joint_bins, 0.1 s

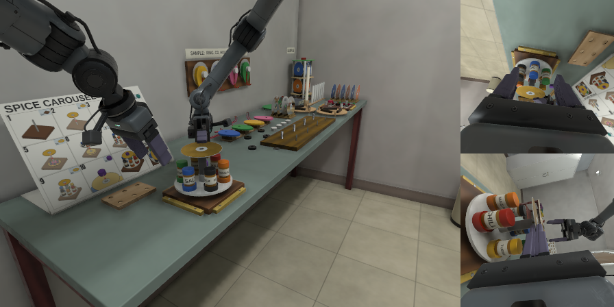R joints 51 23 -112 62 -44 71 87, 260 -41 921, -65 76 -6, -3 4 100, 0. L joints 52 67 -104 130 -34 -22 40, 227 162 953, 0 -45 -89, 100 0 0, 70. Torso joints 593. Base. Camera -257 527 1164, 55 -76 -35, -81 -58 -3

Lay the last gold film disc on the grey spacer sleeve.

127 126 126 124 129 131 128 0 128 128 128 128 128 128 128 190 128 128 128 128
